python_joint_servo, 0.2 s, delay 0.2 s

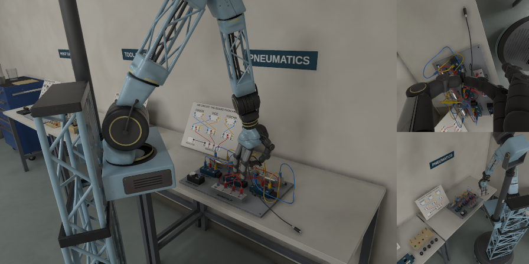R joints 6 28 18 137 -76 8 -103, 550 90 226, 23 5 -97, -96 -11 -24, 5, tips 0 -15 159, 30 95 176, 0 13 160, -30 94 177. Torso joints 662. Camera 58 -880 795, 23 90 -37, 96 -27 -6
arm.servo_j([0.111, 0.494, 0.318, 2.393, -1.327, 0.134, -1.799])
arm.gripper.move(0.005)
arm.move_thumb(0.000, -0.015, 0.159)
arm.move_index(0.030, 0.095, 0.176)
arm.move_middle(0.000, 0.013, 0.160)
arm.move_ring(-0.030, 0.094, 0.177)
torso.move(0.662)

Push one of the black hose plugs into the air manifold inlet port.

arm.servo_j([0.028, 0.482, 0.244, 2.432, -1.343, -0.017, -1.767])
arm.gripper.move(0.000)
arm.move_thumb(0.000, -0.005, 0.153)
arm.move_index(0.030, 0.091, 0.178)
arm.move_middle(0.000, -0.002, 0.151)
arm.move_ring(-0.030, 0.091, 0.178)
